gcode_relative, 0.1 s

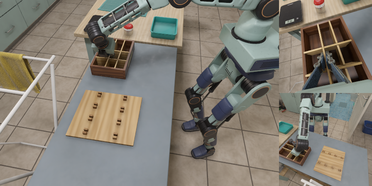R 657 -177 48, -19 -51 -84, -94 34 0, 5. Base. Camera 663 674 720, -13 -64 -76, -98 17 2

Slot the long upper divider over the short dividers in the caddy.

G91 G1 X0.0 Y0.0 Z0.0 A0.0 B0.0 C0.0 S29.0
